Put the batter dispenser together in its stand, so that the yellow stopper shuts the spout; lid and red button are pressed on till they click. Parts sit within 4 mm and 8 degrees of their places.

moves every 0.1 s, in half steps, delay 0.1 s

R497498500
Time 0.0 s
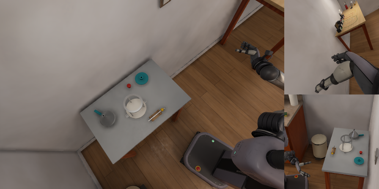C568 R610691385426511566565537566081t513490603i518589604m503590605r489590602e685714309

Rm500499500
Ri498500500m500484499r500491501
Ri496500500m500463488r500464495
Ri496500500m501452468r502446473
R497500497i497500500m502463463r502456456
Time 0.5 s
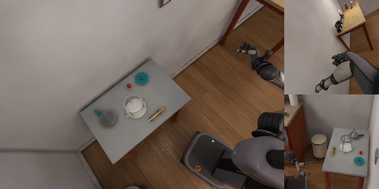C568 R610691385426511566565538566069t513490603i514589604m504553594r489555597e685714310

Rm502483472r502479460
hold
Rm500499494
Rm500500496r500500497
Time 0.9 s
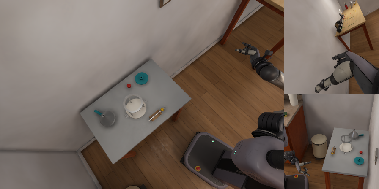C568 R610691384426511566565538566061t513489603i513589604m505536565r491534557e685714309

R497494500
R497480500e500482500
R497460500e500462500
R499442499e500446500
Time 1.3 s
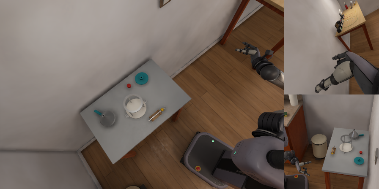C568 R610688385426511566565538566061t513489603i513589604m505537563r491534556e685712310

R499434499e500440503
R499434499e500442503
R497446500e501444499
R497462500e502456493
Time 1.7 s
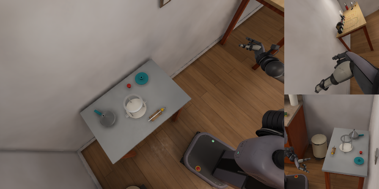C568 R610679385426511566565538566061t513489603i513589604m505537563r491534556e684702310

Re500474494
hold
hold
hold
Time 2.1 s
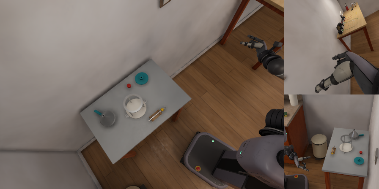C568 R610676385426511566565538566061t513489603i513589604m505537563r491534556e685699309

hold
B503501501
B510504505
B519508509
B528512513
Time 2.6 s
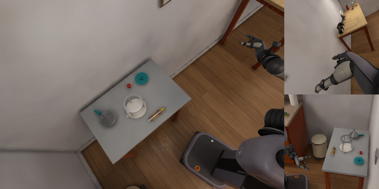C568 R605676385425511565564538567061t513489603i513589604m505537563r491534556e679699312

B536516516
B543520520
B549523523
B555525526
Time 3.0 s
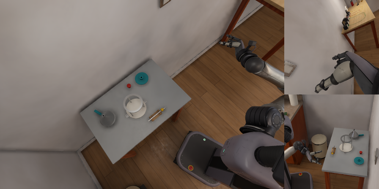C568 R577676388422511561560538570061t513489603i513589604m505537563r491534556e656699319

B559526528
B561527529
B562528529
B563529529
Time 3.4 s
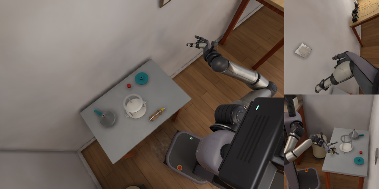C568 R541676390417512555555538575061t513489603i513589604m505537563r491534556e630699325

B562529529
B560527528
B556525526
B551523524
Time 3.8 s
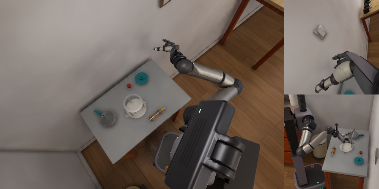C568 R495676387412512547548537580061t513489603i513589604m505537563r491534556e585699332

B544520521
B537517518
B530513515
R505498497 B522510511
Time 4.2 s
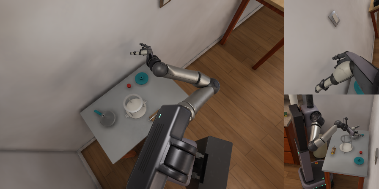C568 R469676383410512542543537582061t513489603i513589604m505537563r491534556e562699333

B513506506
hold
hold
hold
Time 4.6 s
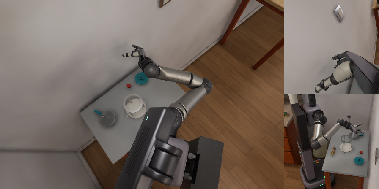C568 R464676383409512541542538583061t513489603i513589604m505537563r491534556e558699333

hold
hold
hold
hold
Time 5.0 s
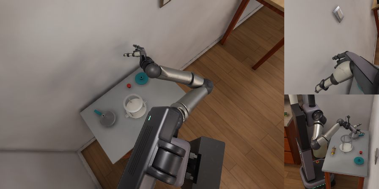C568 R464676382409511541542538583061t513489603i513589604m505537563r491534556e558699333

hold
hold
R495500498499500503500
R488500497494498507500
R478500495488498512500e492488512
